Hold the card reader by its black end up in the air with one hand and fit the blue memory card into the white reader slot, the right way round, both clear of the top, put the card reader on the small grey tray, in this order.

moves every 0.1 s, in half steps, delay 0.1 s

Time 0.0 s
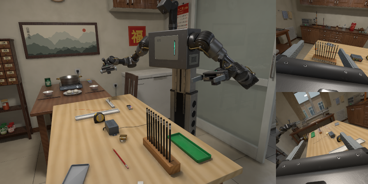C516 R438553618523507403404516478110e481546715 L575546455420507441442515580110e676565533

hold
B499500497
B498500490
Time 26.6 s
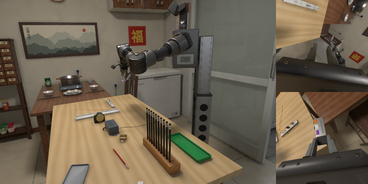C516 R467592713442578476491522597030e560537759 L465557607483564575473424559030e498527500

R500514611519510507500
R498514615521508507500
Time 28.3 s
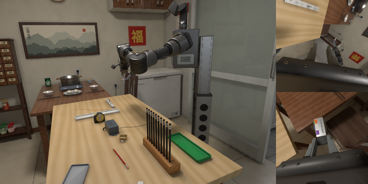C516 R465597747436576499498500600030e569533765 L465557605482564574472424559030e500527499

R497498496 B500500543
B500500551
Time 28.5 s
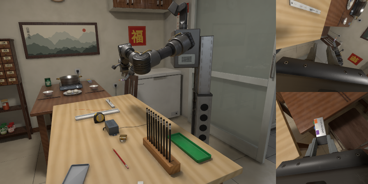C516 R458597740436576495493500600030e562533763 L466557599478565573469424558030e506527494

L502498498 B500500559
R500500498 B500500565
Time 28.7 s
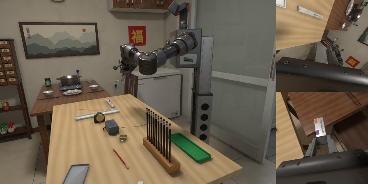C516 R449597729436577491485500599030e550533760 L467557589473564571465424555030e515527487

B500500571
L502500498 B500500575
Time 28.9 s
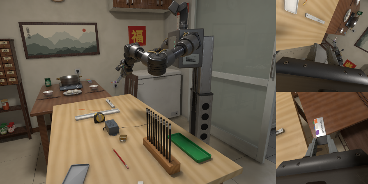C516 R438597714437577485476500597030e536533754 L470556576466564568460424551030e527527479

R500498498 B500500580
L502500498 B500500583
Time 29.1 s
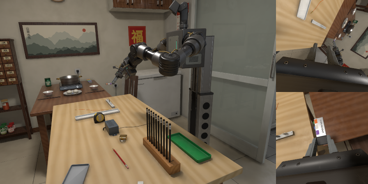C516 R428597695440577478466500594030e521533746 L475556561459564564455424547030e542527472

B500500582
B500500583
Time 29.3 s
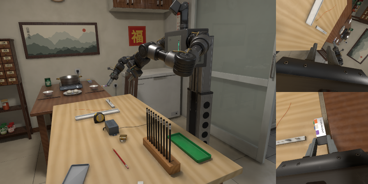C516 R419597673443577471454500589030e505533735 L482556546451564559449424541030e560527465

B500500581
B500500580
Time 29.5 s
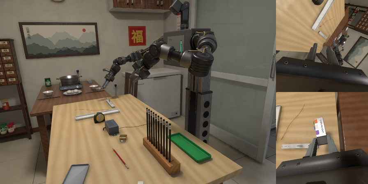C516 R413597650447577464444500583030e491533722 L491556532444564552445424534030e578527461

B500500575
B500500571
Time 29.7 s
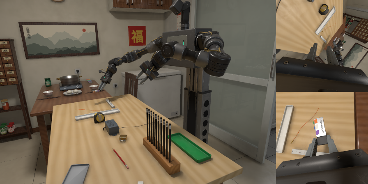C516 R410597628451577458435500576030e479533708 L501556519439564546441424528030e596527460

B500500564
B500500556
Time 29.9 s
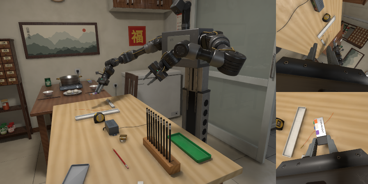C516 R410597607456577453427500568030e469533694 L512556509434564539438424521030e613527460

R501500504 L498500502 B500500550
B500500541
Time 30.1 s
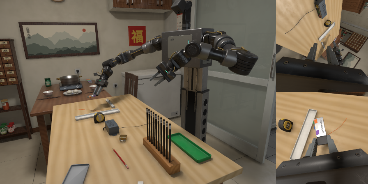C516 R411596591460577450421500562030e463533683 L521556502431564533437424516030e626527461

L498500502 B500500532
R500500502 B500500521
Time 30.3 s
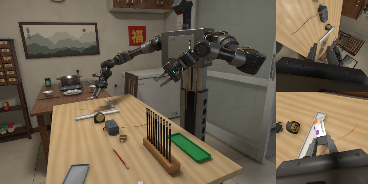C516 R413597579463577447417500556030e459533674 L528557497429564528436424512030e635527463

L498498502 B500500512
R499500506 L496498503 B503500507
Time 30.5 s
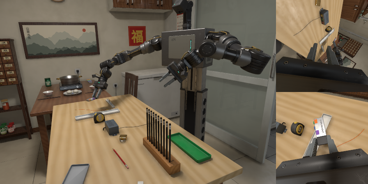C516 R414597572465577446416500554030e457533669 L532557494428564526436424509030e640527465

R499500504 B509500512
B517500525
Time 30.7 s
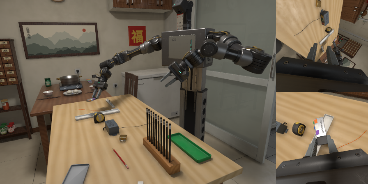C516 R414596571466576445415500553030e456533668 L533556494428564525436424509030e641527465

R499502492 L501504492 B525501540
R501502490 B534501552
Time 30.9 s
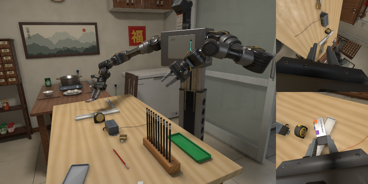C516 R413596563468576444413500550030e452533661 L535556490427564523435424507030e643527464

R503500490 L503504492502500500500 B541502561
L501502496 B545503568
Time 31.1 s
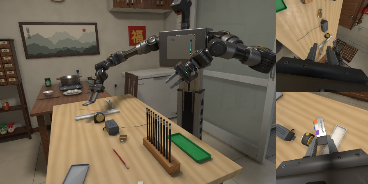C516 R413596543472576442410500543030e444533644 L540556479426565517435424502030e651527462

R501500496 B548503575
B551504576
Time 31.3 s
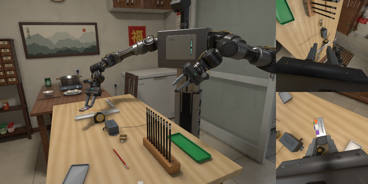C516 R415597517478577440406500534030e436533620 L547557466424565510435424495030e659527460

B551503576
B548503572
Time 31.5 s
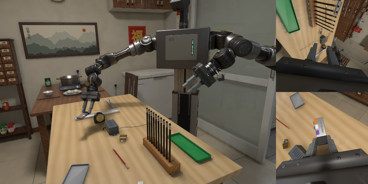C516 R421597487485576437403500523030e430533592 L558556452424565501436424488030e670527459

B544503567
B539503560
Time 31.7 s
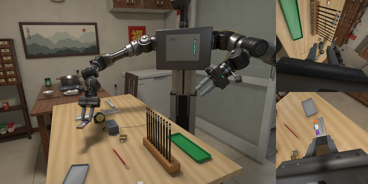C516 R429597460492577436401500513030e426533566 L569557440424565493438424481030e679527459

B533502549
R499498504 B524501535
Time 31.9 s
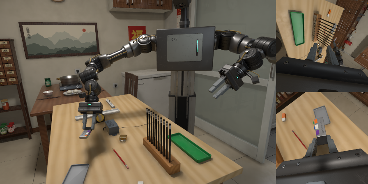C516 R439597437498577436400500503030e426533542 L580557431425565486440424475030e688527461

L497498505 B515501522
R495496509
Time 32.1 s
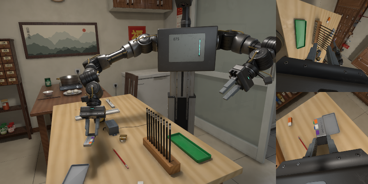C516 R446597424501577436400500497030e427533529 L587557425426564482441424471030e693527461

R495496509 L495496507
hold
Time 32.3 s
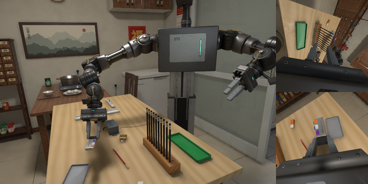C516 R447597420503577436400500496030e427533524 L589557424426564480442424470030e695527462

L500498502
hold
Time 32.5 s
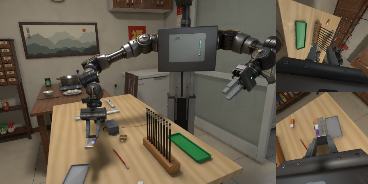C516 R447596422503576436400500496030e427533525 L588556425426564480442424471030e694527461

hold
hold
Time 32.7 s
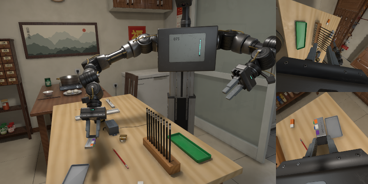C516 R447597421503576436400500496030e427533525 L588556425426564480442424471030e694527462

hold
R491514493
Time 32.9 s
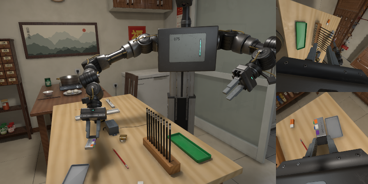C516 R447597421502577436400500496030e427533525 L589557424426564480442424470030e694527462

R479532481
R465554467
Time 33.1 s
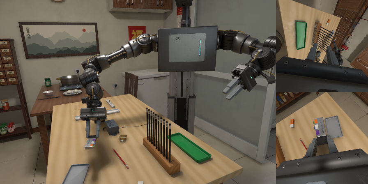C516 R446597421503576436400500496030e427533525 L589556425426564480442424471030e694527462

R455564456
R451572452
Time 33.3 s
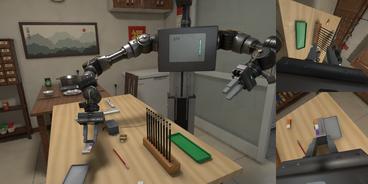C516 R443602418503577436400500496030e429536522 L589556425426564480442424471030e694527462

R451570454
R460562463
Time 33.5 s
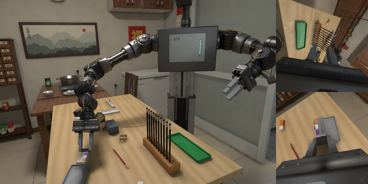C516 R438610413503577436400500495030e432539517 L589556425426565480442424470030e694527462

R472552476
R484540486
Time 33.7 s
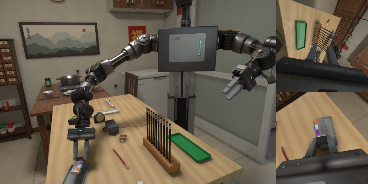C516 R434617409503577436400500495030e437542512 L588556425426565480442424471030e694527462

R493532495
R498522498
